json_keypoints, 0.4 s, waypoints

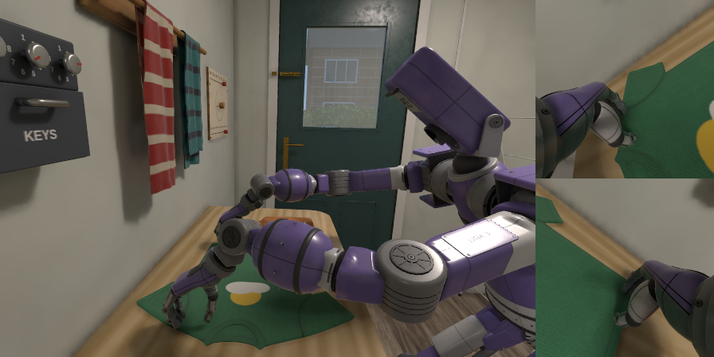R 735 -187 26, 0 0 -100, 100 0 0, 44, tips 15 17 124, 21 76 125, 4 76 125, -12 77 122. L 737 188 26, 0 0 -100, -100 0 0, 42, tips 15 -20 124, 21 -77 126, 4 -78 125, -12 -77 122. Base. Camera 549 709 449, 7 -97 -21, -100 -7 2
{"right": {"points": [735.6, -187.3, 146.0, 703.4, -187.5, 26.1, 767.2, -187.2, 25.9], "thumb": [15.1, 17.3, 124.2], "index": [20.6, 76.2, 125.2], "middle": [4.3, 76.1, 125.1], "ring": [-12.2, 76.9, 121.6]}, "left": {"points": [737.6, 187.7, 146.3, 706.4, 187.7, 26.4, 768.4, 187.8, 26.2], "thumb": [15.5, -20.3, 124.4], "index": [20.6, -76.6, 125.6], "middle": [4.3, -77.9, 125.1], "ring": [-12.2, -76.9, 121.7]}, "base": [0.0, 0.0, 0.000]}

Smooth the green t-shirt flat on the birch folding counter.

{"right": {"points": [735.6, -187.1, 140.5, 703.3, -187.4, 20.5, 767.4, -187.1, 20.4], "thumb": [15.1, 17.9, 124.6], "index": [20.6, 76.3, 125.2], "middle": [4.3, 75.5, 125.3], "ring": [-12.3, 77.4, 121.6]}, "left": {"points": [737.6, 187.7, 140.9, 705.4, 187.6, 21.0, 769.3, 187.8, 20.9], "thumb": [15.5, -17.2, 124.4], "index": [20.6, -75.5, 125.6], "middle": [4.3, -77.0, 125.1], "ring": [-12.2, -76.5, 121.7]}, "base": [0.0, 0.2, 0.000]}
